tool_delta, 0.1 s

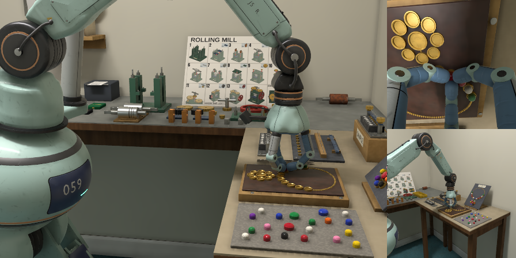R 199 346 964, 0 100 0, 69 0 72, 6, tips 0 -11 133, 9 5 133, -9 5 133. Camera 367, 0 25 97, 100 1 0

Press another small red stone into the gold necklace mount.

R500500498500500500508t500495500i504502500m496502500
